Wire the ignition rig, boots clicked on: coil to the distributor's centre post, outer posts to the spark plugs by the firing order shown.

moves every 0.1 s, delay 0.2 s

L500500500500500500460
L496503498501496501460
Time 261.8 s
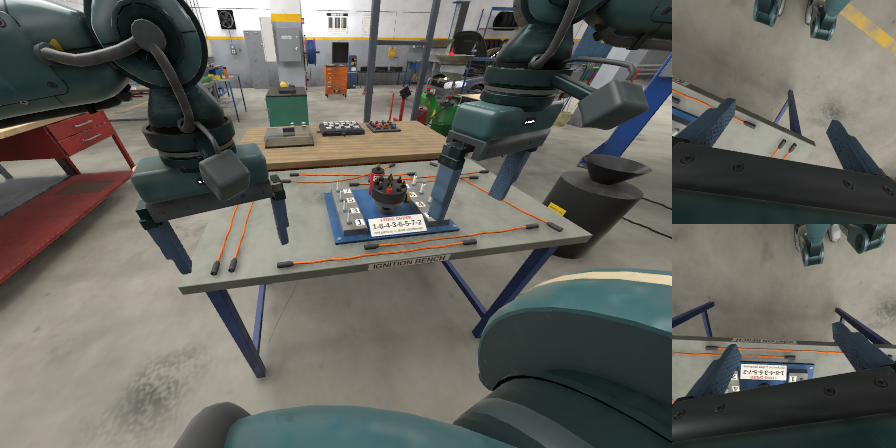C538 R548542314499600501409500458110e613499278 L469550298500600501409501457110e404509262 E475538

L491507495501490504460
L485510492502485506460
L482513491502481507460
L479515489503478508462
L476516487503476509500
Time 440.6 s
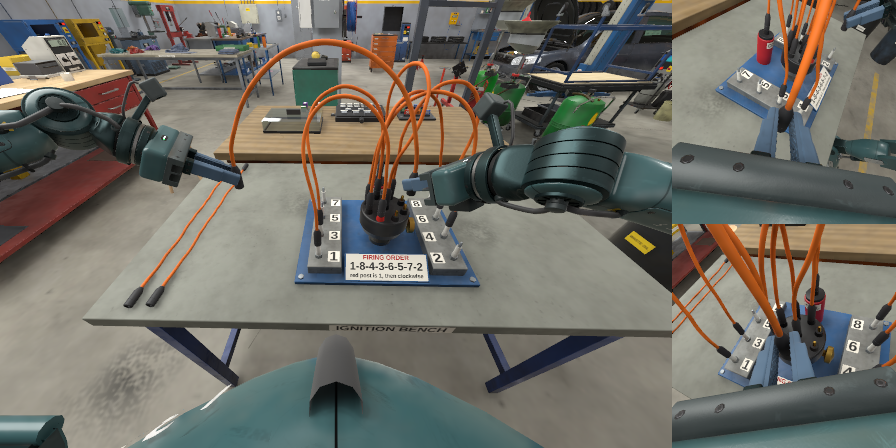C543 R539555337462554575588498547015e626540269 L457553340580554526532499405015e372530261 E500543

R508511516502511501500e497503508 L522515537502503498500
R497513518502510501500e491506520 L522515537501503498500
R491512520502508501500 L524518532501503499500
R491512522501506501500 L527520526501502499500
R493510523500504501500 L530520518
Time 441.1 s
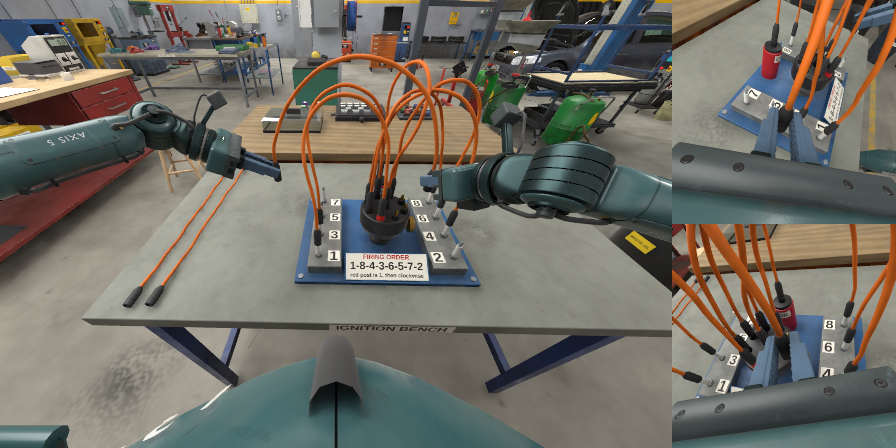C543 R546559345475551582595500530015e628541266 L470560359583551521525499403015e385532281 E500543

R494508522500502500500 L532521512
R496507518501501500500 L530519508501500500500
R496506514 L526517506
R497504511 L521513505
R498503508 L515509505500500500500
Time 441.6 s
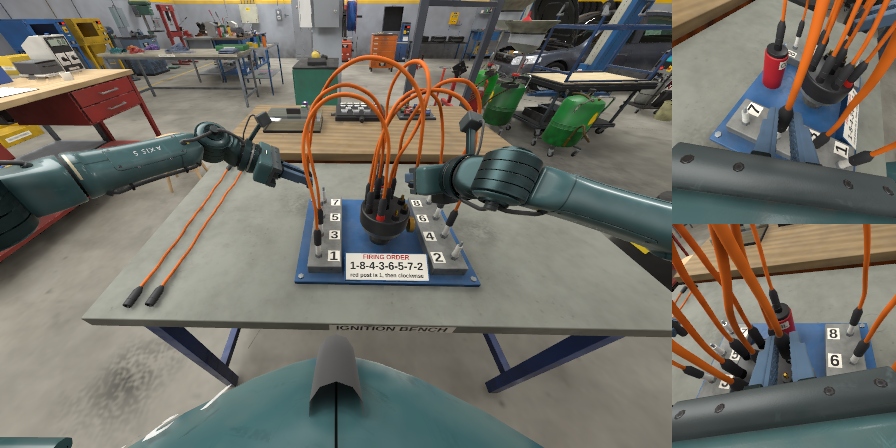C543 R543564356479550584597500524015e621546276 L486571367584550521524500403015e398537293 E500543

R499502504 L509505502
hold
hold
hold
R499503501 L500503498
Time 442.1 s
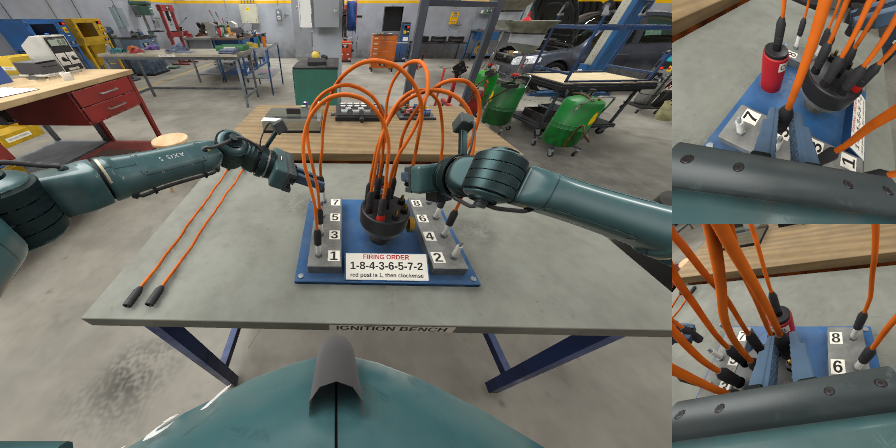C543 R542565359479550584597500524015e620547278 L492575369584550520524500403015e403540297 E500543

R498507502499500500500 L500506496499500501500
R498510502 L500510496
R498510501 L501510497
R499510501 L501511498
R500509501 L500509499
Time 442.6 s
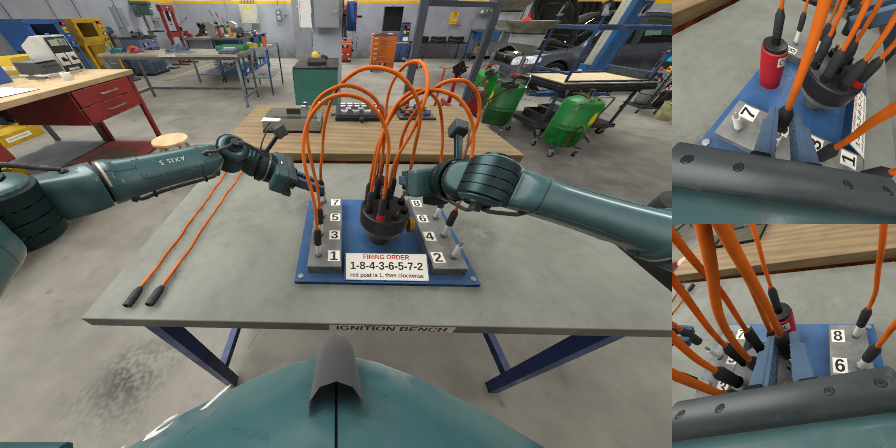C543 R542568360479550584597500525015e619548278 L492577368584550520524499403015e402540296 E500543

R500506500 L500506500
hold
hold
hold
R501501501e499497501 L500502500
R501503501e500498500 L501504500
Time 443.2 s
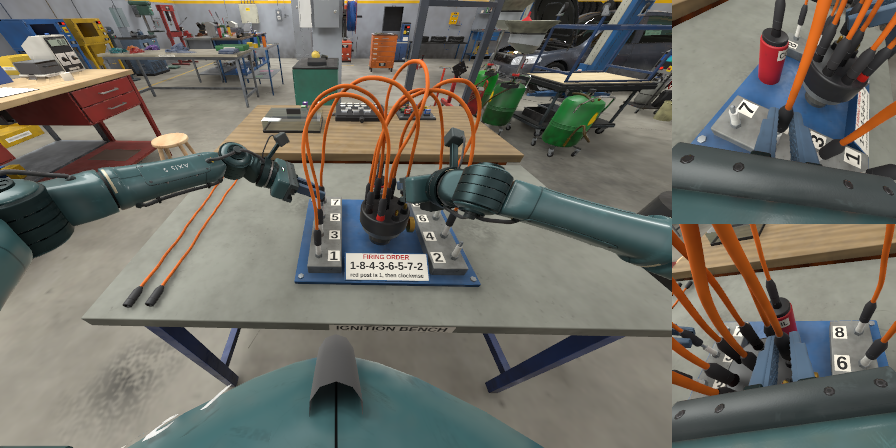C543 R541572360479550584597500525015e619550278 L492581367584550520524499403015e403543296 E500543

R501505501e499501500 L501506500
R500508500e500504499 L500507500
R500512500499500500500e499504500 L500513500499500501500
R500518501498500499500e498505501 L501519500499500502500e505503503
R500522501496500499500e498506501 L502524500499500504500
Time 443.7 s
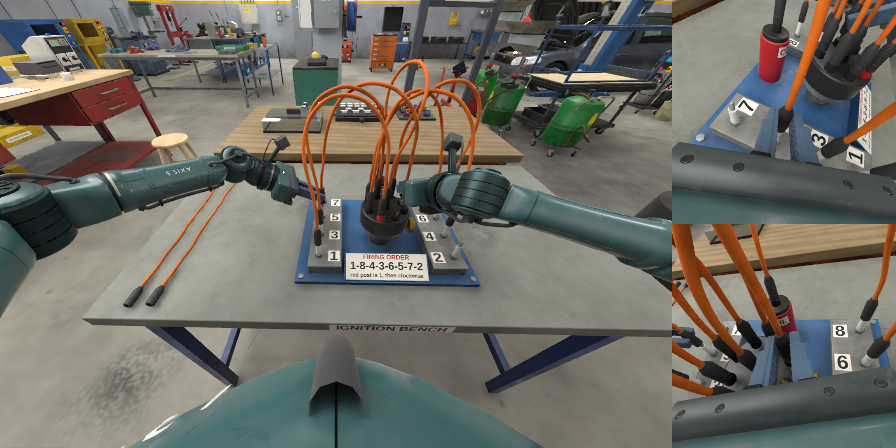C543 R541574360479550584597500525015e619550278 L492583367584550520524499403015e403544297 E500543

R500525502495500499500e497506502 L502527499498501505500
R500527502494500499500 L502529500497501505500
R500528502493500499500 L502527500
L502528500
hold
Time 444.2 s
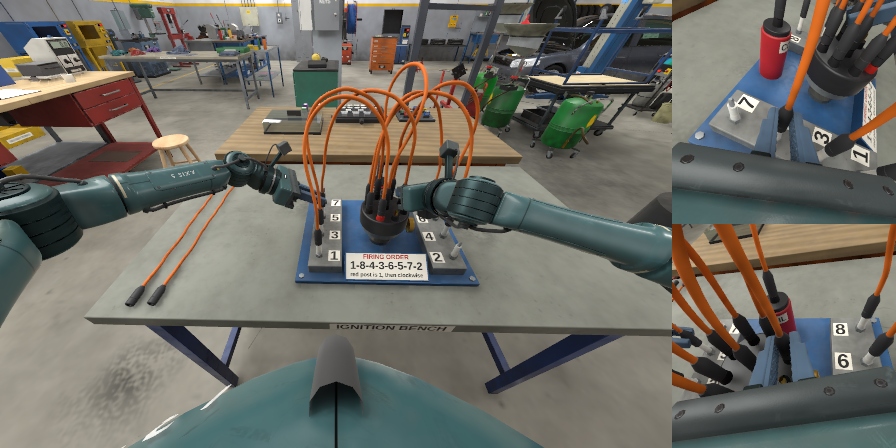C542 R542576362479549585597499525015e619552280 L492585369583551521524500403015e404545299 E500543

hold
R500527502 L502530500
hold
R500520502494500499500 L502523500
R500512502495500499500 L502514500497501503500
R501504501497500500500 L501505500498501501500
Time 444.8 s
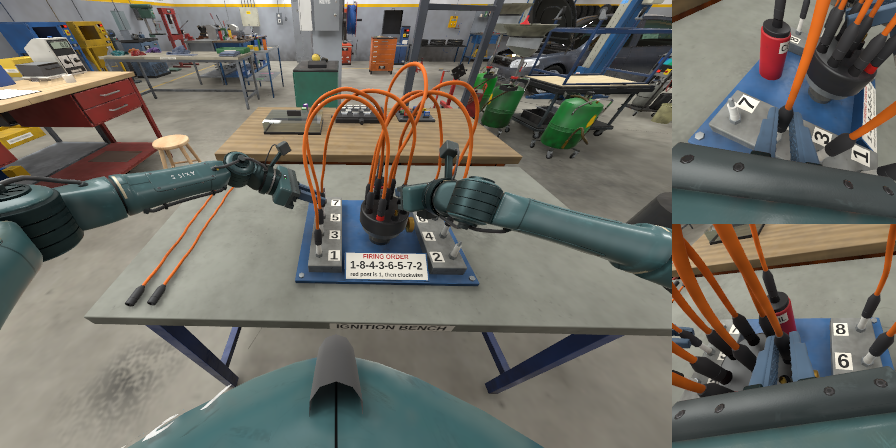C542 R542576362479549585597499525015e619552280 L492585369584550521524501403015e404545299 E500543

R501497501498500500500 L501499500498500500500
R501495501 L501497500
R501495501500501500500
hold
hold
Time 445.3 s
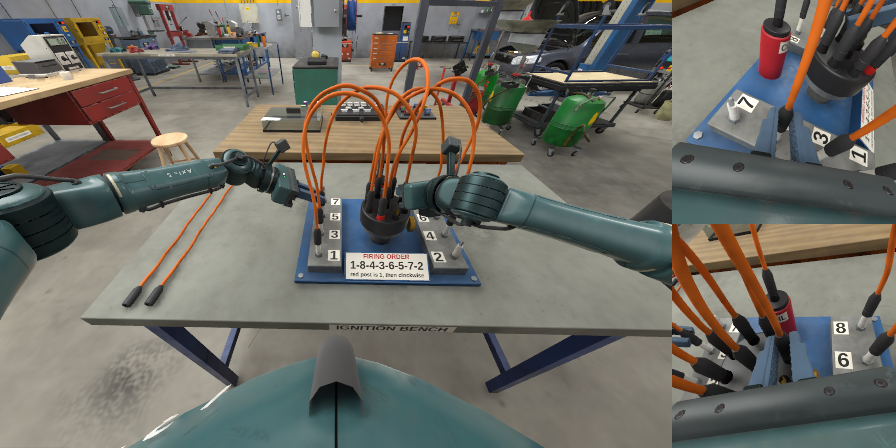C543 R541576360479551583597500525015e619551278 L492584367584551520524498403015e403544296 E500543

R501495501501500500510 L501497499501500499510
R501495501502500500509
hold
R499502499
R500501498 L498502500
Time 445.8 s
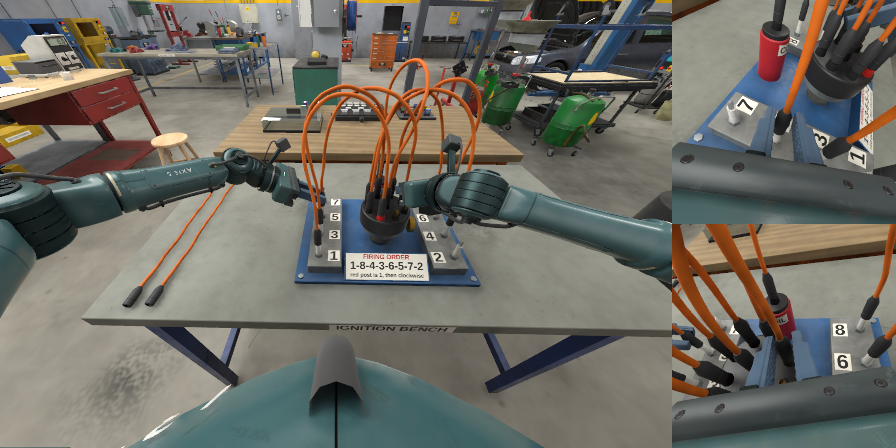C543 R542574361479550584597500525024e619551278 L492583367584550520524499403025e403544297 E500543

R502497491 L492496499
R504493484500499500516 L484491497500500500515
R505489474500495500500 L475486495
R507487468500492500500e519485473 L469483494499500501500
R509487466500487500500 L465480489497499502500
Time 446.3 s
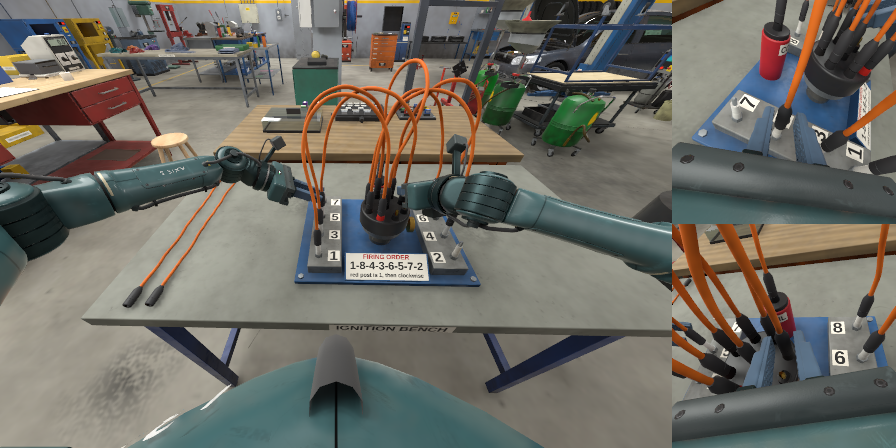C543 R542573357478550584597500525027e621550276 L489582366584550520524499403025e400543295 E500543

R510488467499483500500 L463480482495497504500
R509492467499479500500 L465483474492494507500
R506497465500475500500 L467486466488491509500
R497507464500473500500 L472490456485489512500e477469468
R486515465500473500500 L476494450483487514500
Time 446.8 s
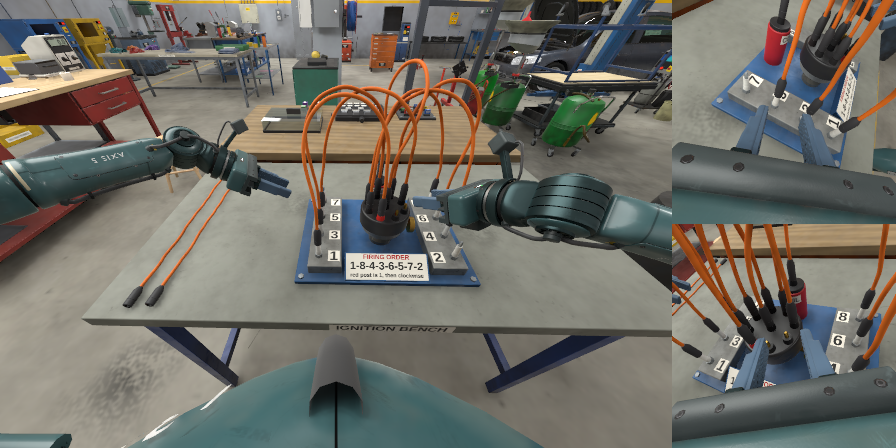C543 R547567339457551575587500550040e632542255 L470572358580557521529494405040e387534284 E500543

R477522469500475501500 L478496446481486515500
R472525473500477501500 L479497444480486516500
R473523478500481500500 L478497446480485517500
R479517484500486500500 L476499451480485517500
R486511490500491500500 L472502461481486516500e497490487
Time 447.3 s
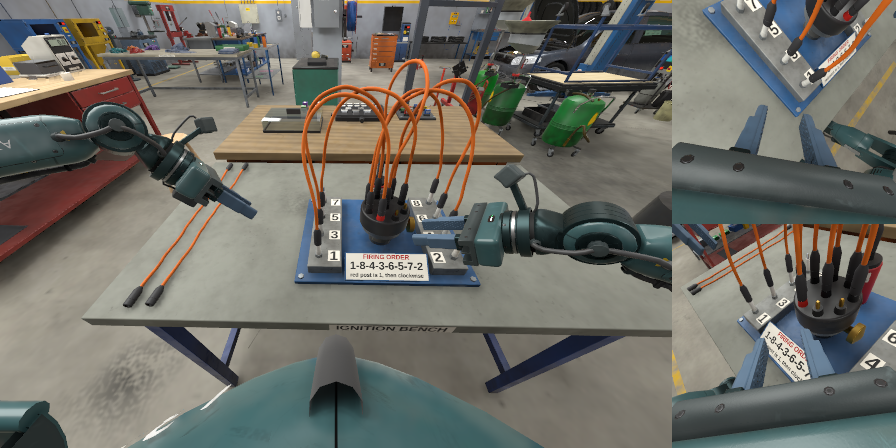C543 R539575321428550548555500583040e635541245 L457568331557581516555476420040e377521266 E500543

R493506495500495500500 L467506471480486516500
L462510483480486516500
R499501500 L458513492480485517500
L455516500480485517500
L454517505480486517500
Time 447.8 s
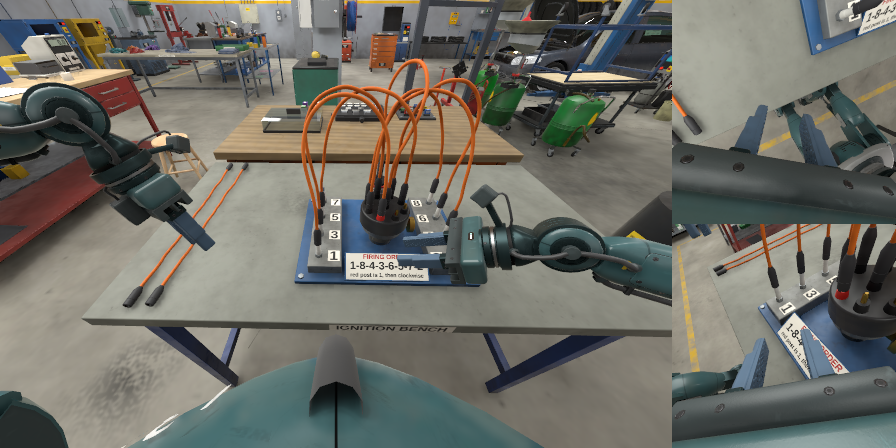C543 R533580316421549536542500591040e634543249 L441570312529596496582473449040e374518259 E500543

L455517506481486516500e509503520
L455518506482486516500e510504521
L460521506484488514500
L466524506487491511500
L472526505491493509500
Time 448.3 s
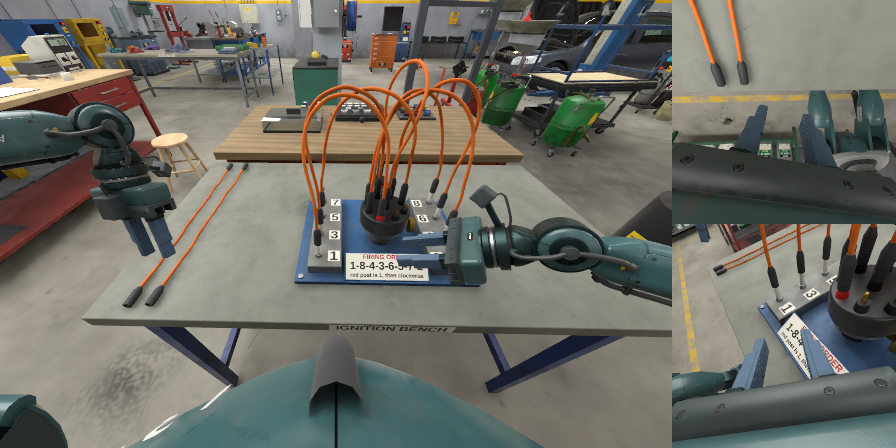C543 R533580316421550536542500591040e634543249 L416580313506593465598488482040e378518268 E500543

L478526503494495506500
L485526502497498503500
L491524502499500501500e500514504
L496514501e499511502
hold
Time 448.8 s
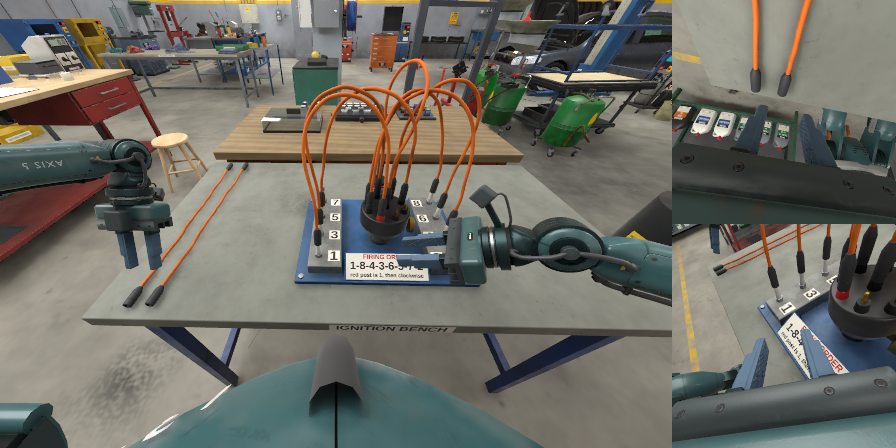C543 R533580316421550536542500591040e634543249 L402593316499586450600499496040e382523275 E500543

hold
hold
hold
L501507498500500500492
L501513495
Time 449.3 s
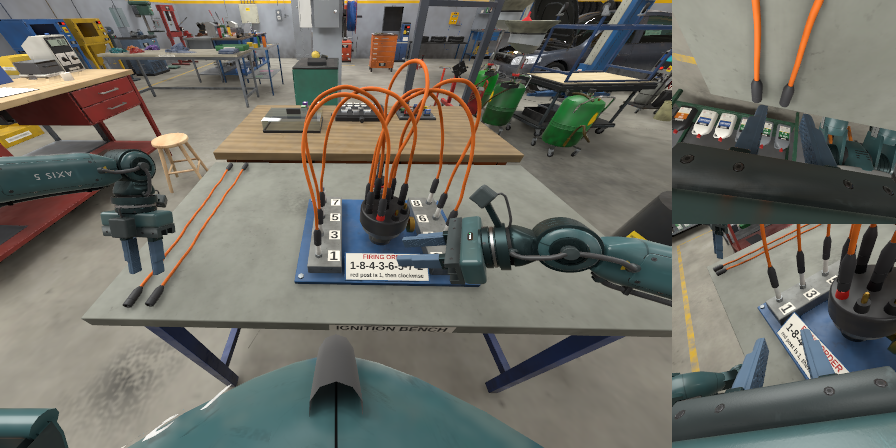C543 R533580316421550536542500591040e634543249 L401597316498586450600499496040e382525276 E500543

L501518493
L502520492
L501520491
L500518491e495513495
L500515491
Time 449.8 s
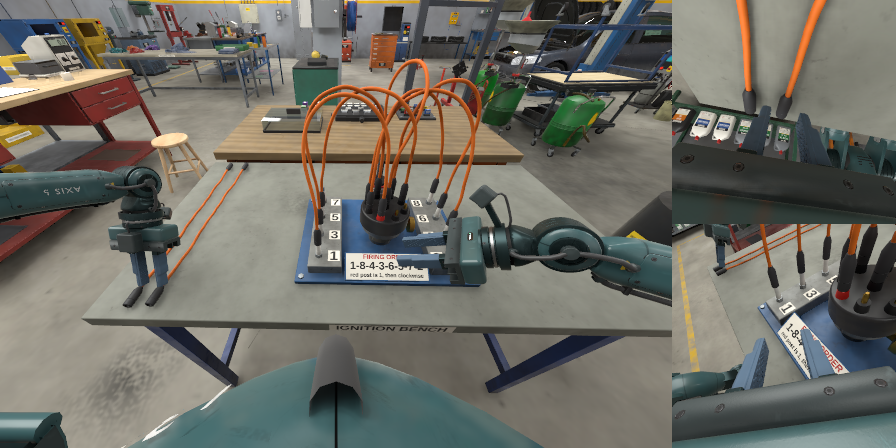C543 R533580316421550536542500591040e634543249 L402605313498586450600500496032e381528276 E500543

L500511493
hold
L500502499
L500501500500500500468
hold
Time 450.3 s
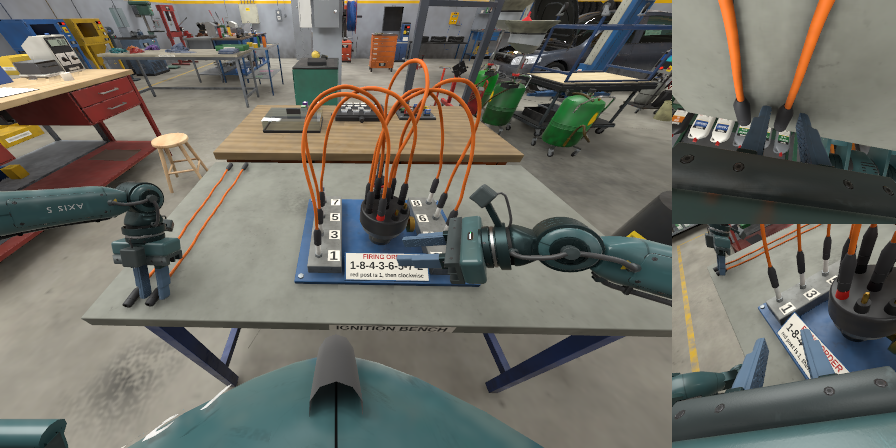C543 R533580316421550536542500591040e634543249 L402611310498587450600500496032e379532274 E500543

hold
R500500500
hold
hold
hold
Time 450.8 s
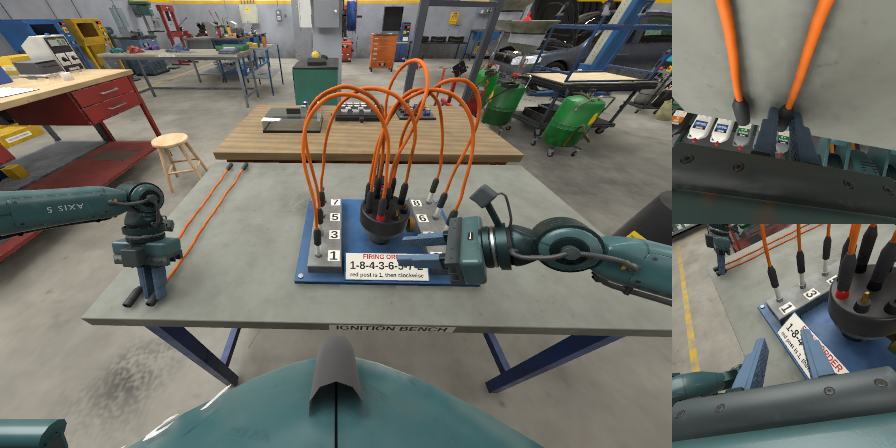C543 R533580316421550536542500591040e634543249 L402611310498587450600499496015e379532274 E500543

hold
L499491500500501500500
L500480500501502499500
L504471501504504497500
L506467502506506494500
L508463503509509491500
L511461503512513489500
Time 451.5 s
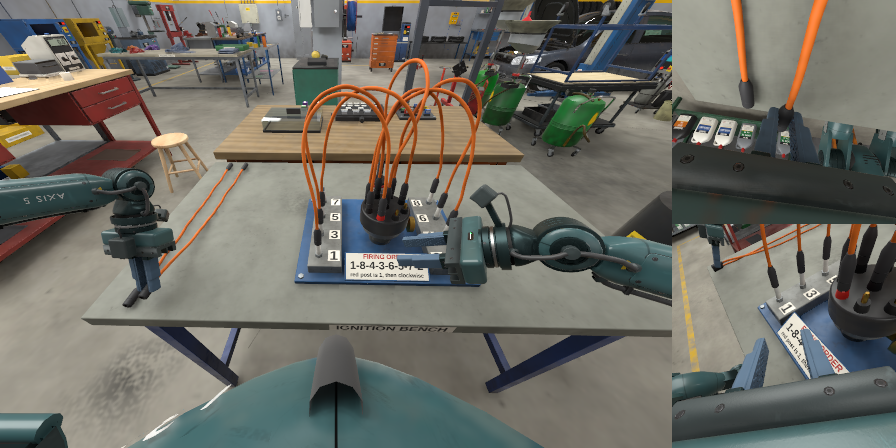C543 R533580316421550536542500591040e634543249 L402603310498588453600498492015e378529270 E500543

L514461503514515487500
L516462504516516485500
L516462504516517484500
L516462503516517484500
L516462500516517485500
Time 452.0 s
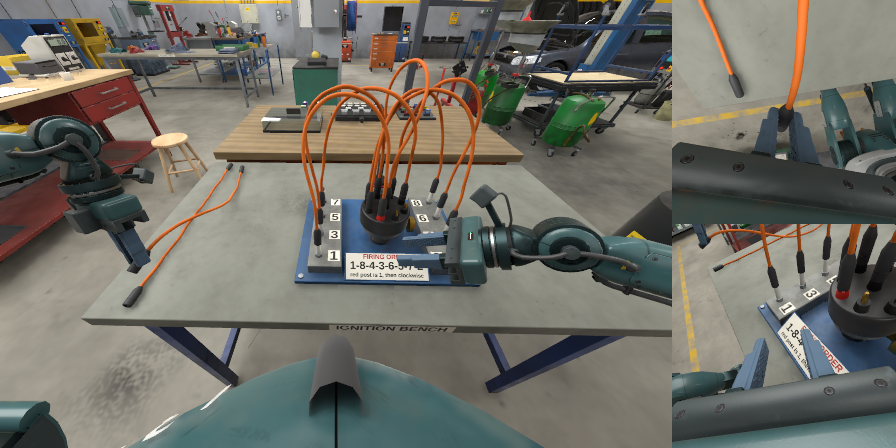C543 R533580316421550536542500591040e634543249 L409582311509596474592482466015e372527258 E500543

L515463497516516486500
L515463493515515486500
L514464489514515486500
L513465485513514487500
L512466482513513488500
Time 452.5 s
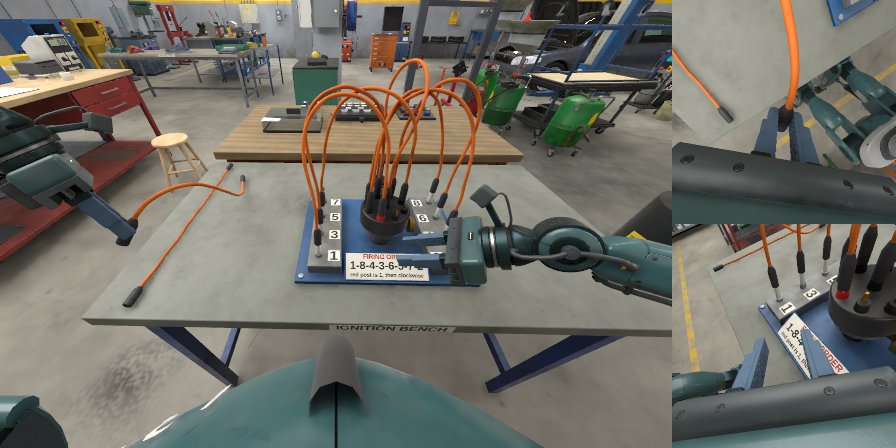C543 R533580316421550536542500591040e634543249 L418560309533594499568476430015e368529247 E500543

L512467481513513488500
L512466480513513488500
L511466480512513488500
L511468481511512489500
L510472483510511491500
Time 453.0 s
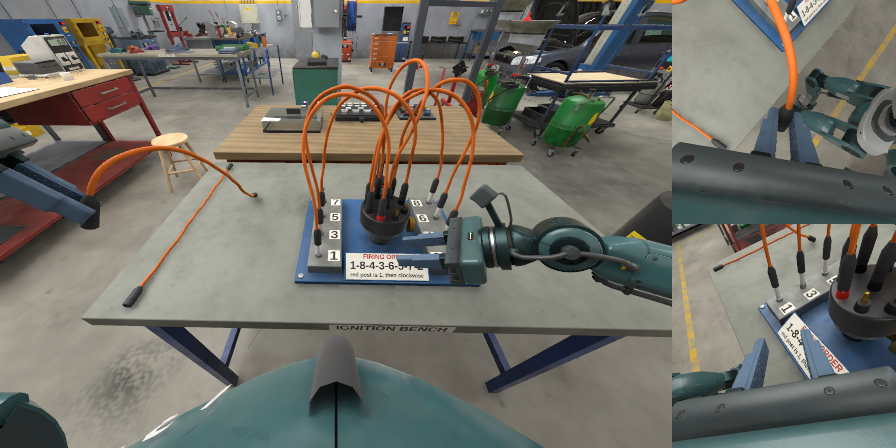C543 R533580316421550536542500591040e634543249 L424541299554583511543484411015e367533236 E500543

L508475485509509492500
L507479488507507493500
L506484490505506495500
L504487492504504496500
L503488493503503497500
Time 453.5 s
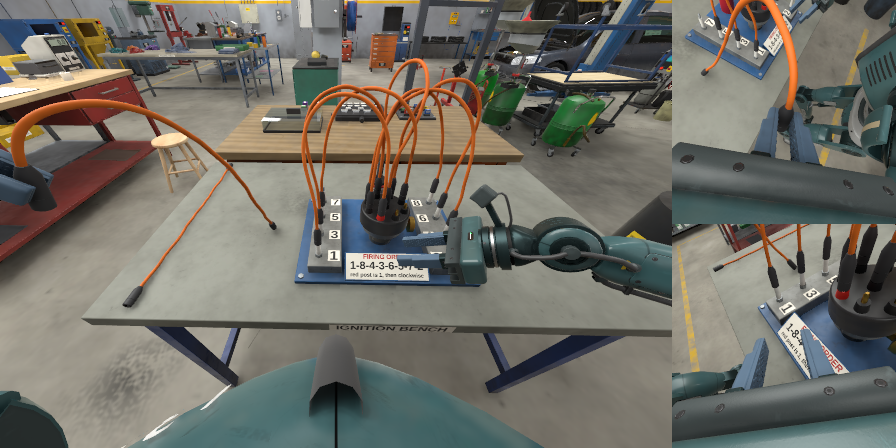C543 R533580316421550536542500591040e634543249 L429527291568572513525495403015e366536232 E500543

L503490494502503497500
L503491494502503497500
L502492496502502498500
L502494496502502498500
L502497498
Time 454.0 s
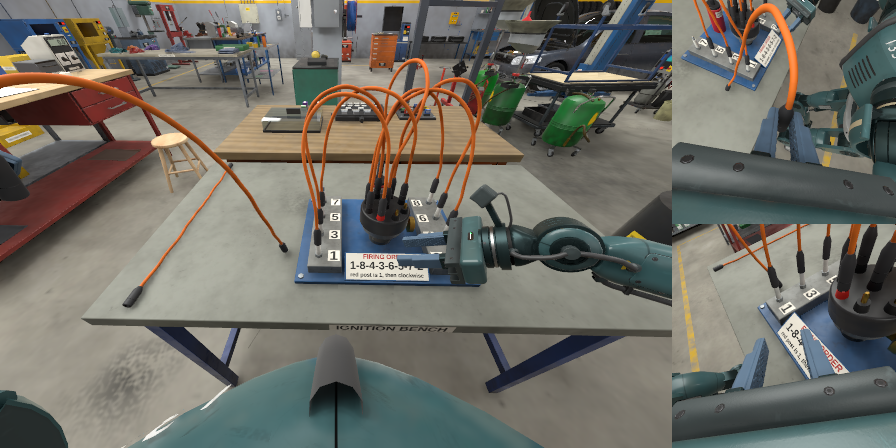C543 R533580316421550536542500591040e634543249 L430522287572568513519499402015e366536232 E500543

hold
hold
hold
hold
R488502505499501498500 L492498507500498500500
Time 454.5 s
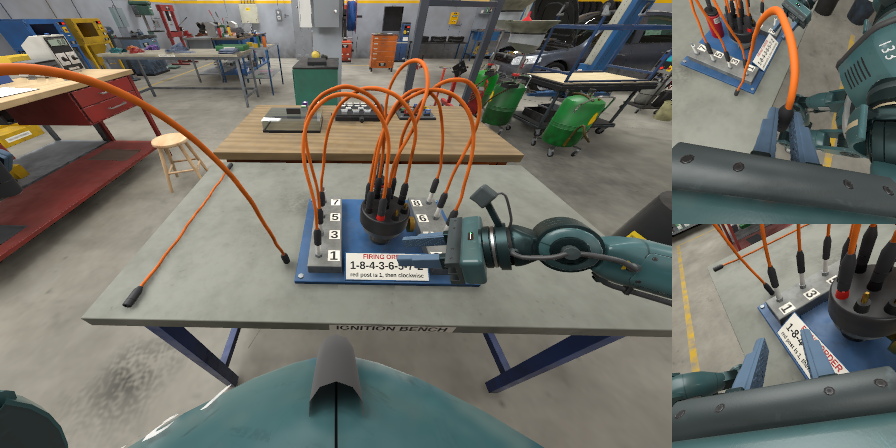C543 R533580316421550536542500591040e634543249 L431521286573567512517500401015e366536232 E500543

R475503510498503496500 L483497516500496500500
R465504511497505495500 L476496522500496500500
R459504508497506495500 L474495525500495500500
R453503505497506495500 L471494527500494500500
R449501503497507494500 L468494530500494500500
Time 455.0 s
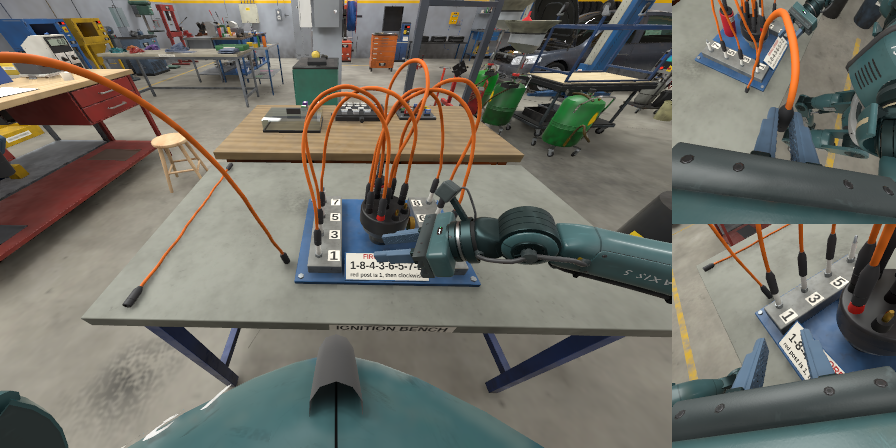C543 R521582320426555538546501589040e629546261 L423519293573567516522499402015e366534233 E500543

R449501502497508494500 L466495531500493501500
R449502501496508494500e445512550 L466494532501493501500
R450504503496507494500e441507544 L467495532501494500500
R451506506497506495504e440503536 L469498532500494500500
R455510508497505496500 L473502533500495501500
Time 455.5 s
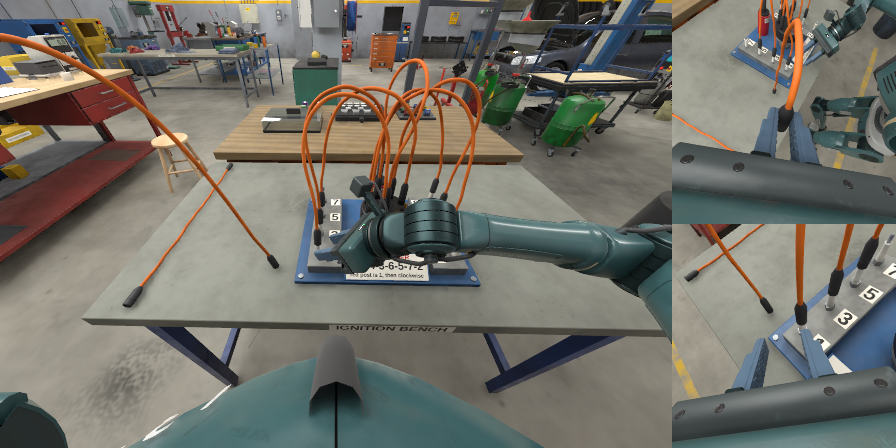C543 R493583321438565543557501582040e605555290 L405515310570567524533500406015e367530240 E500543

R459513509498504497500 L477505533501496501500
R465516511499503498500 L482510533501497500500
R472518511499501499500 L486513530500498500500e506491516
R478518510 L490513526
R484515509500500500500 L493511521
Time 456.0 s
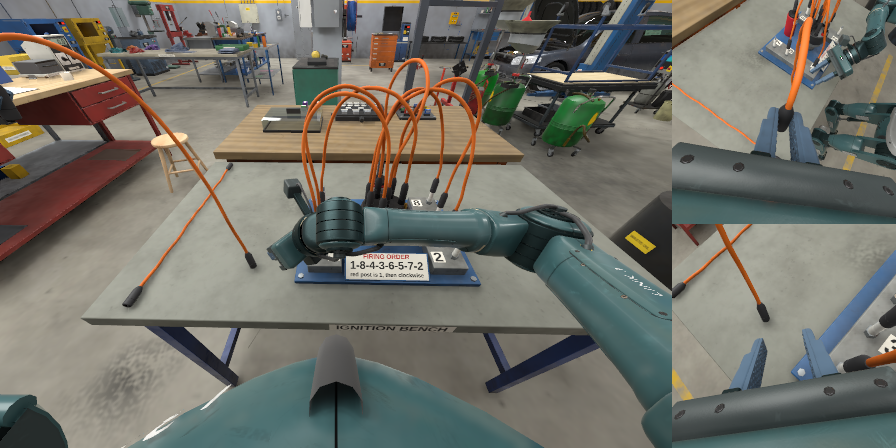C543 R471590326446571545563500577044e577558303 L392518327569567529540499408015e370524251 E500543

R491509505 L496508513
R497503501
hold
hold
hold
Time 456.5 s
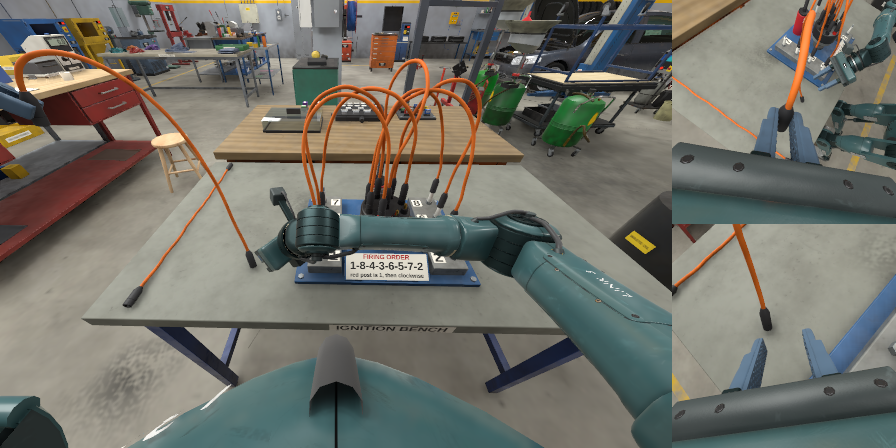C543 R464595329446571544563500577044e569561304 L390522335568567529540499408015e372522257 E500543

hold
hold
hold
R493503500499504499494
R486507500498509499500
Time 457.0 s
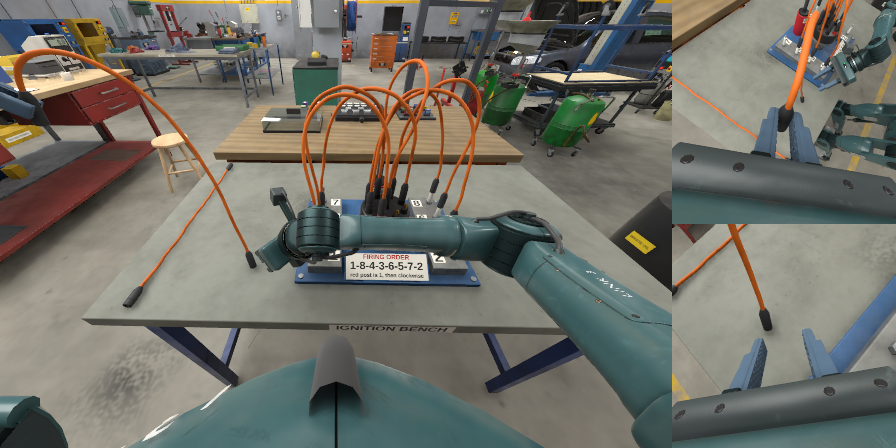C543 R465595329446571544563500577044e569561304 L390522335568567529540499408015e372522257 E500543

R480510499497513499500
R478511499496515499500
R478512501496514499500
R481513503497511499500
R484515505498508499500
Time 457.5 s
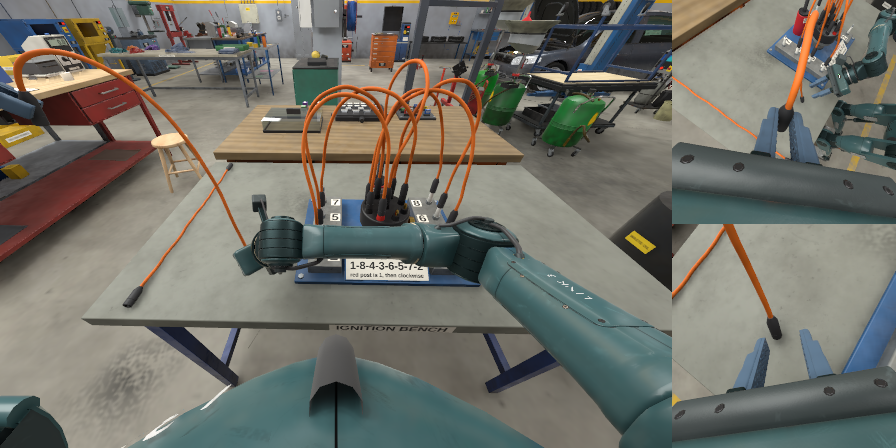C543 R456600329456575550577503563038e556564304 L390522335568567529540499408015e372522257 E500543

R488516508
R491514509500501500500
R494511507
R497506504
hold
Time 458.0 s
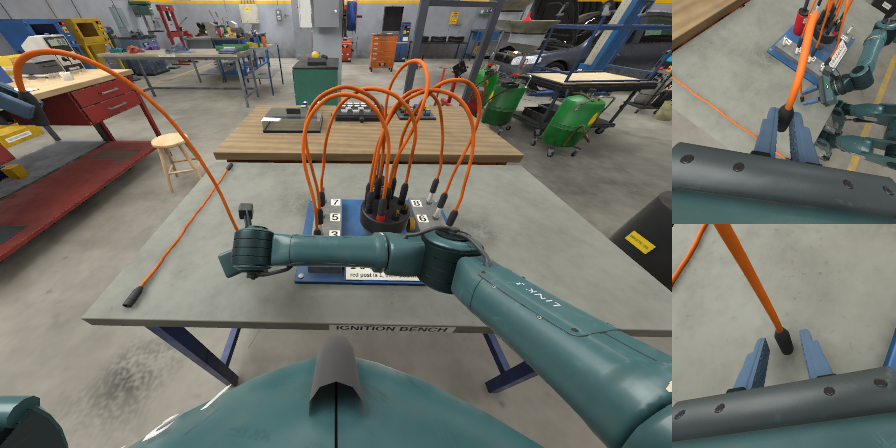C543 R448608333463576552583503555038e544567301 L390522335568567529540499408015e372522257 E500543

hold
R500500500500500500462
hold
hold
hold
hold
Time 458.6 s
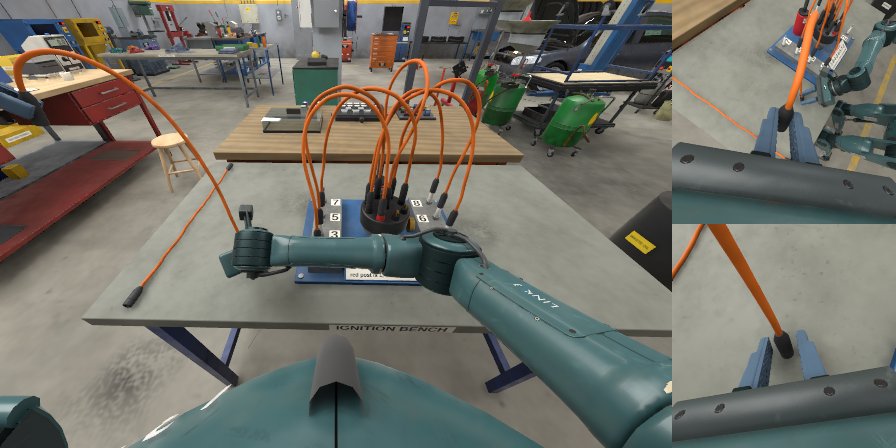C543 R448609334463576553583503555025e544568301 L390522335568567529540499408015e372522257 E500543

hold
hold
hold
R506488493501500501500 L507503501501500499500
R513476486502500501500 L515506501
R519468481503500501500 L521509501501501498500
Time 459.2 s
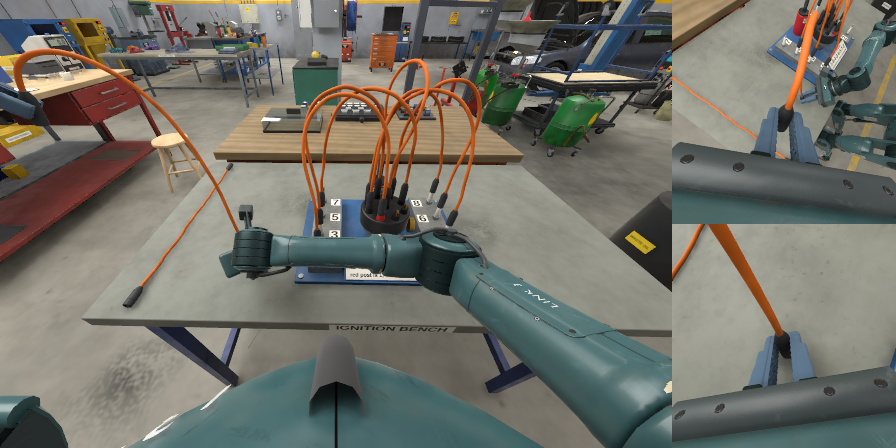C543 R448608333463576553583503555016e544568301 L390522335568567529540499408015e372522257 E500543

R521464477503500501500 L524511502501502498500
R524460475503500501500 L526512503500502497500
R527456473503500501500e518482508 L529513503500502497500
R530456474504500502500 L531513503501502498500
R532459477504500502500 L530514503501502498500
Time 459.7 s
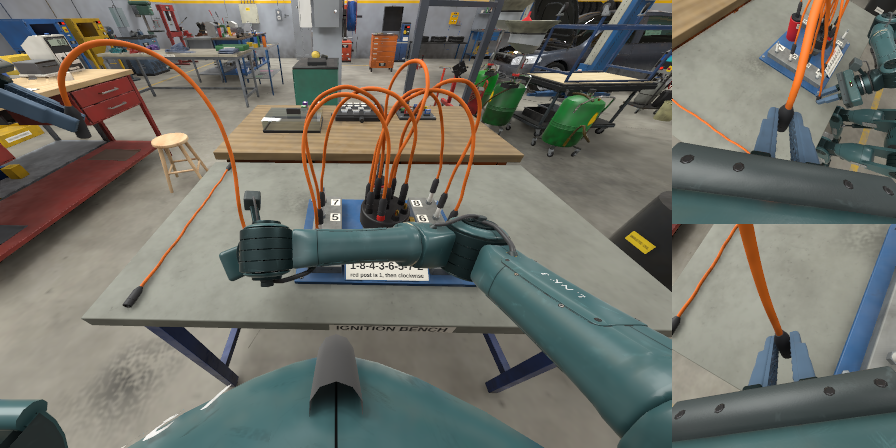C543 R459589321460572556583503556016e553563304 L403528336571564528538499407015e371525254 E500543

R537465482503500501500 L530514503501502497500
R541471489503500501500 L530514503501502497500
R543478501503501501500 L530513502
R545482512503501501500 L531514503501501498500e501498503
R545485523502500501500 L531514503501502498500e501500503
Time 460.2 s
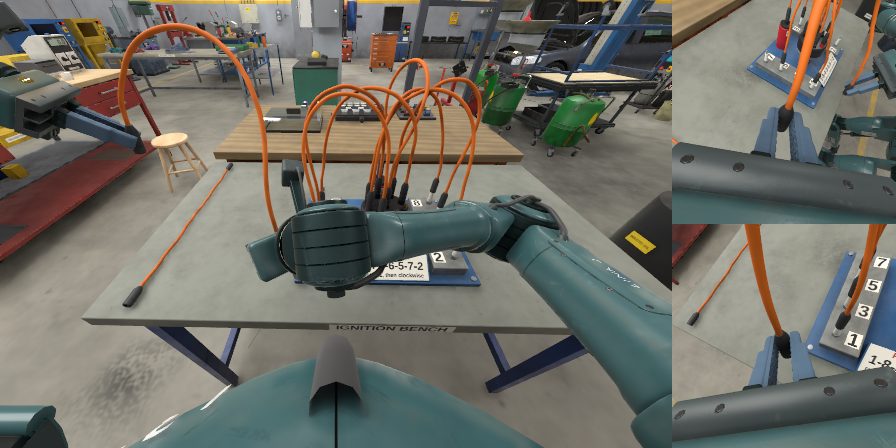C543 R479569312457567561583502556016e566555306 L420535338575560527534499406015e370528254 E500543

R547486530502500501500 L531513503e502500506
R553487531503500501500 L531514503500501498500
R560486530503500502500 L531514503501502498500
R567486525503500502500e569491448 L531514503501502498500
R572488518503500501500 L531514503
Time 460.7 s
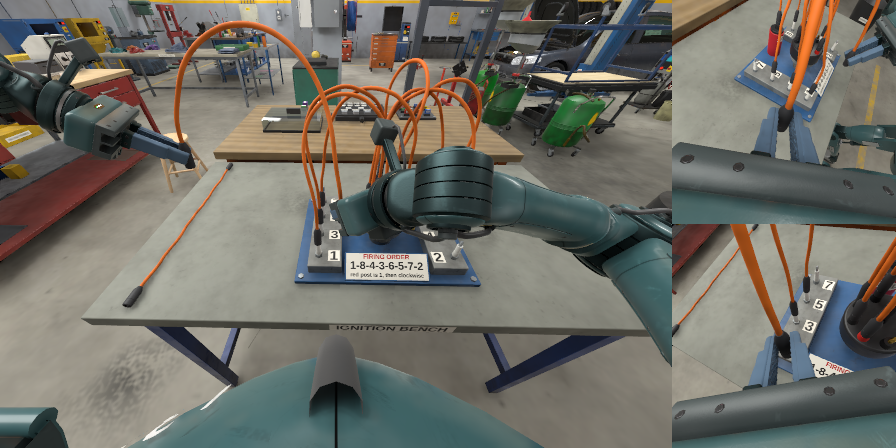C543 R506561326456563564583501556016e597553297 L437543340578558525531499405015e371528257 E500543

R575490509503500501500 L531514502500501498500
R574492502502500501500 L530514503501501498500
R566494496502500501500 L529513507501501498500
R552497494503500502500 L527512512501502499500
R534501497503500502500 L524512522501502499500
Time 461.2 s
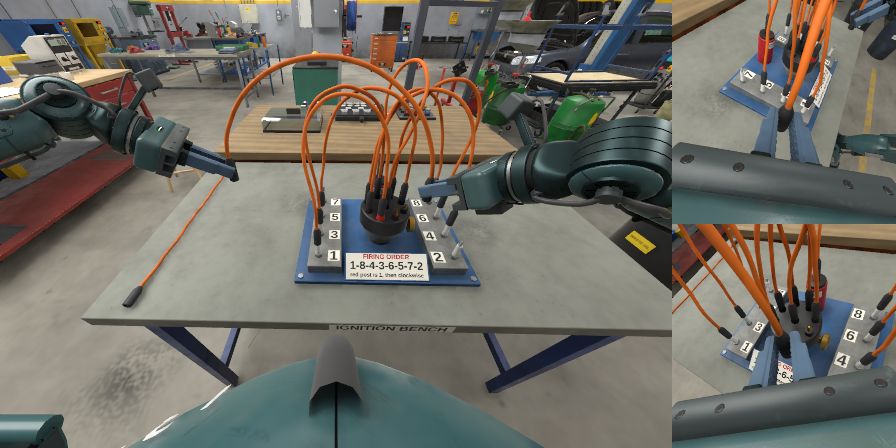C543 R545555332454558567583501556016e629546261 L454551342580555524529499404015e374530263 E500543

R518504502502500501500 L521511531501501498500
R501506509502500501500 L516511542e524501534
R489508514503500502500 L513510549501501498500e531503539
R482509518 L514510552
R480508520502501501500 L516511549501501499500
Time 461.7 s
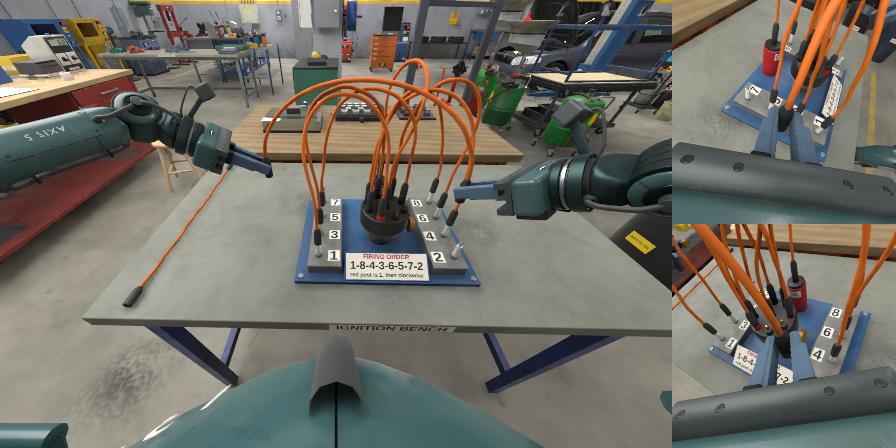C543 R558556332453554569583500556016e635539241 L465556356582552522526499403015e383531279 E500543

R481509521502501501500 L521514543
R484509522502500501500e490514527 L525518534501500499500
R487508521 L529519523
R488506519 L531520515
R490506516 L530519510
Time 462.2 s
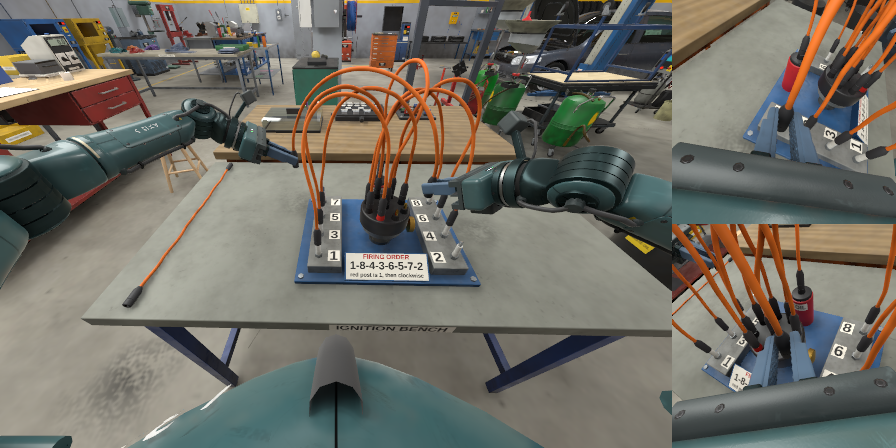C543 R547562344452550572583500556016e631548256 L476564381584550520524500403015e405536298 E500543

R493506513 L526516507500500500500
R494505510 L521512505
R496503507 L516509504
R497502504 L509505503
hold
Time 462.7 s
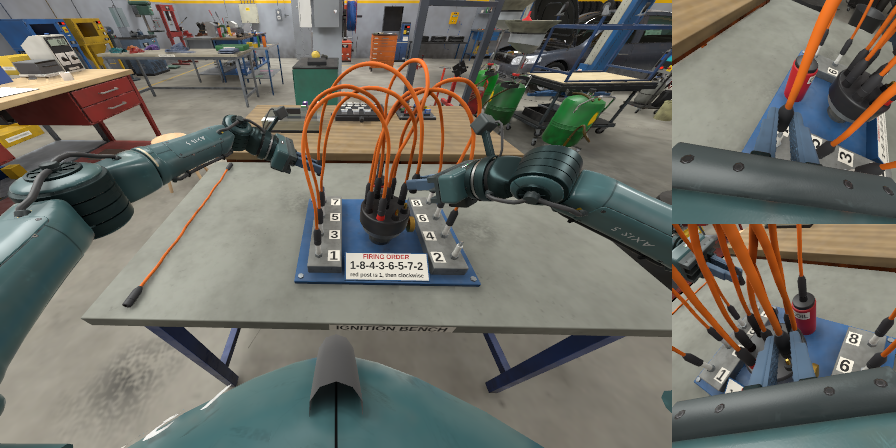C543 R543565351452550572583500556016e626553265 L490573386584550520524499403015e418541304 E500543

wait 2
L500500500
hold
L500501499
R499503499501500501500 L500504497500500501500
R498506498 L500507496
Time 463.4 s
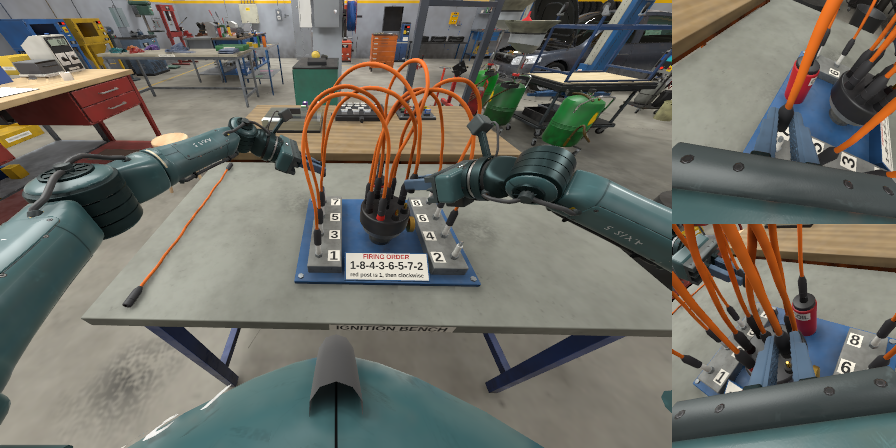C543 R542565352452550572583500556016e626553266 L492574386584550520524500403015e421542305 E500543

R498509497500500501500 L501510496500500501500
R498511498500500501500 L501512497
R499511499 L501512498
R500509500 L500510499
R500505500 L500505500
